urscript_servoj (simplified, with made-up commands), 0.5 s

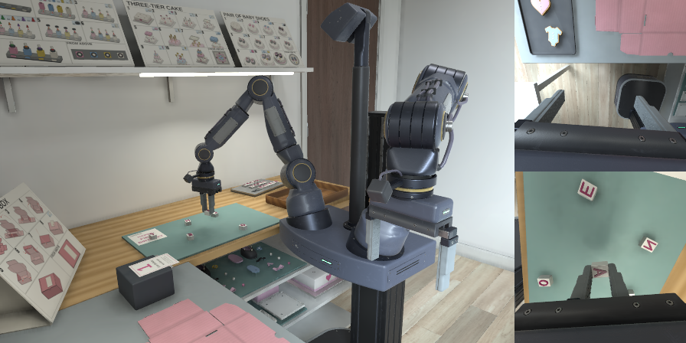R joints 23 10 -13 114 -19 46 -46, 321 -428 881, 0 0 -100, 38 -93 0, 25. L joints 21 14 -3 76 -18 83 -23, 421 463 1051, 0 0 -100, 0 -100 0, 110. Torso joints 467. Base. Camera 902 755 1339, -55 -80 -23, -82 58 -4
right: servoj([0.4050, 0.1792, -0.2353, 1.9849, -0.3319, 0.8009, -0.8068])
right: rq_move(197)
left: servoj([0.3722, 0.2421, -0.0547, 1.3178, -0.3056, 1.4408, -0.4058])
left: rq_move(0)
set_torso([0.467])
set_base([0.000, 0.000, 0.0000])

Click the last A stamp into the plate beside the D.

right: servoj([0.6526, 0.0671, -0.3766, 2.0282, -0.2276, 0.7675, -1.2318])
right: rq_move(255)
left: servoj([0.3717, 0.2433, -0.0546, 1.3169, -0.3061, 1.4404, -0.4051])
